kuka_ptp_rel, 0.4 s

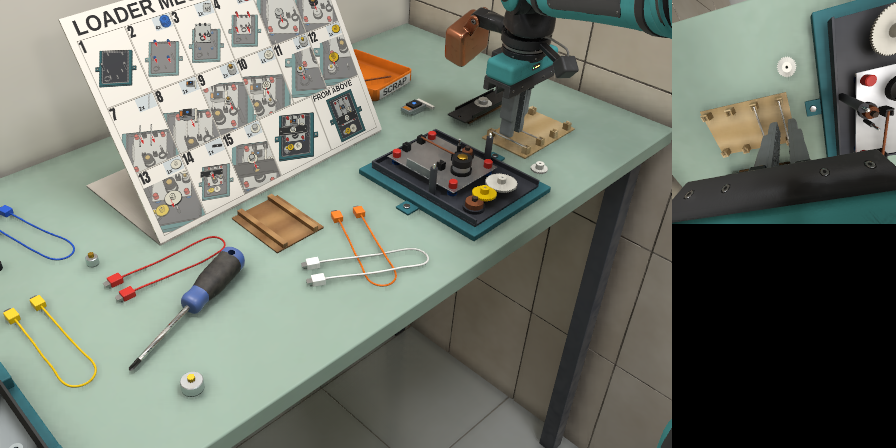R joints -20 1 107 0 72 -32, 618 198 887, 0 0 -100, -78 63 0, 13. Base. Camera -414 302 1460, 79 13 -61, 16 -99 0

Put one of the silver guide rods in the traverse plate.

PTP_REL {A1 -0.24, A2 0.30, A3 0.86, A4 -0.55, A5 -1.05, A6 0.39}
